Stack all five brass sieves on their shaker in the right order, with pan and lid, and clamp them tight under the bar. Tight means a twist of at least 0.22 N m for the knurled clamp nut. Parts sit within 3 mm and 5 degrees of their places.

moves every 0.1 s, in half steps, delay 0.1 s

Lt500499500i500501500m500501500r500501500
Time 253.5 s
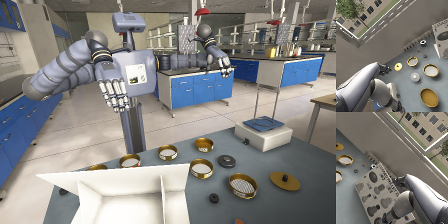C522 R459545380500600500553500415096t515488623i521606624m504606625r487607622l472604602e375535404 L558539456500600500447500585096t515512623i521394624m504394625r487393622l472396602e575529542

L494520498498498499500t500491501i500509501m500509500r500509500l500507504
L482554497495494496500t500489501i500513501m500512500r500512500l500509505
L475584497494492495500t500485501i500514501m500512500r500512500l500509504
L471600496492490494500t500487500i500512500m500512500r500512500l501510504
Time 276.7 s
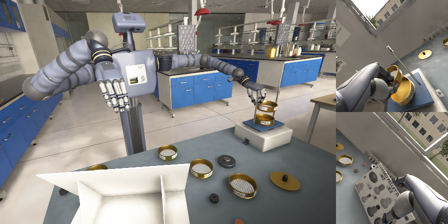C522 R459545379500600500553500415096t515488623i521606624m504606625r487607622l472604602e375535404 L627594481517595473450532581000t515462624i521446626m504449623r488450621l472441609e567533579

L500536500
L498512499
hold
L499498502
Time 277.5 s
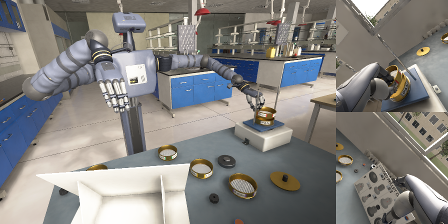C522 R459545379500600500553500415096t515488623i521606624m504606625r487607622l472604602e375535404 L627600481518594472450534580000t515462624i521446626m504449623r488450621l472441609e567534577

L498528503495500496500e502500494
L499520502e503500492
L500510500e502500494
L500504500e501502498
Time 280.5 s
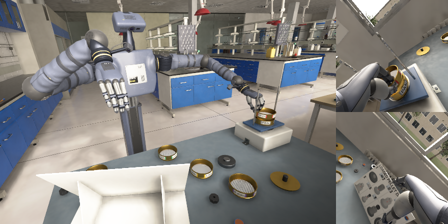C522 R459545379500600500553500415096t515488623i521606624m504606625r487607622l472604602e375535404 L627601481517594472450533580000t515462624i521446626m504449623r487449621l472441609e568534577

L499518502
L500512500
L500506500
L499502502
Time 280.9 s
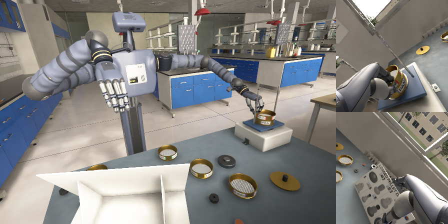C522 R459545380500600500553500415096t515488623i521606624m504606625r487607622l472604602e375535404 L627604481517594471450534580000t515462624i521446626m504449623r487449621l472441609e568535576

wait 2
L500502500t499493498i500506498r500501499
Lt500501500i500501500r500501500
Lt500502500i500499500m500498500r500499500l500498500
Lt500503500i500498500m500497500r500497500l500497500
Lt500503500i500496499m500495500r500496500l500496500
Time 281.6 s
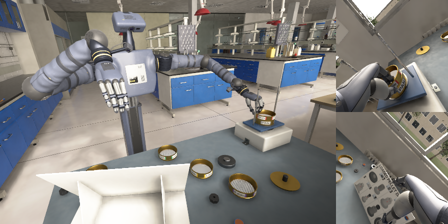C522 R459545380500600500553500415096t515488623i521606624m504606625r487607622l472604602e375535404 L627605481517594471450534580003t515464625i521444626m504447623r487448621l472439609e568535576

Lt500507500i500490499m500491501r500490500l500492500
Lt500508500i500489499m500489501r501491500l500492500
Li500492500r500490500l500496500
L500500500i500497500m500495501r500493500l500499500
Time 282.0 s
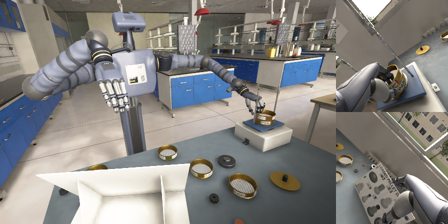C522 R459545380500600500553500415096t515488623i521606624m504606625r487607622l472604602e375535404 L627605481517594471450534580022t515472625i521434625m504436624r488437621l472431609e568535576

Lm500497501r500496500
L500486500
L500458500
L491446499500502500500
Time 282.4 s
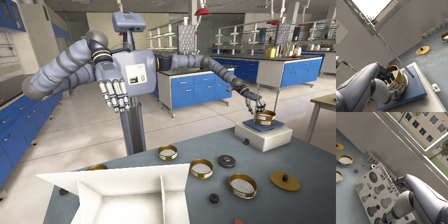C522 R459545379500600500553500415096t515488623i521606624m504606625r487607622l472604602e375535404 L627601481517594471450534580024t515473625i521433625m504434625r488433621l472431609e568534577

L475454497500506500500
L453472493500512500500
L433484486500520500500
L414496482500526500500
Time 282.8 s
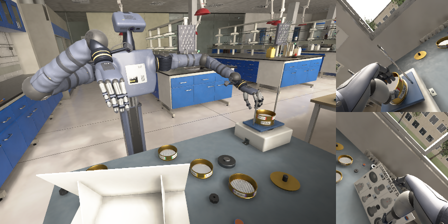C522 R459545380500600500553500415096t515488623i521606624m504606625r487607622l472604602e375535404 L618594480515594469457534584024t515473625i521433625m504434625r488433621l472431609e565532581

L398504480500528500500
L392508478499530502500
L389510476499530502500
L390512474502530501500
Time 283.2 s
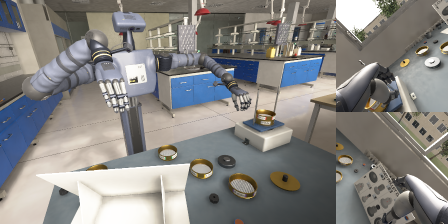C522 R459545380500600500553500415096t515488623i521606624m504606625r487607622l472604602e375535404 L596595475508594466476535591024t515473625i521433625m504434625r488433621l472431609e564531584

L390514474502530501500
L391514473500530500500
L391516473500530500500
L391516470499530502500
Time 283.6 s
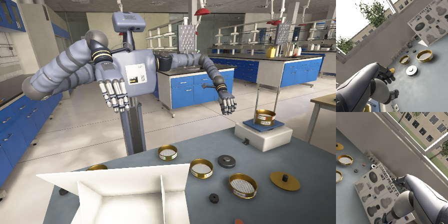C522 R459545380500600500553500415096t515488623i521606624m504606625r487607622l472604602e375535404 L572598470501594466497534594024t515473625i521433625m504434625r488433621l472431609e565532582

L390516467499528502500
L390514467502528501500
L393512467502528501500e521516451
L394512465500526500500
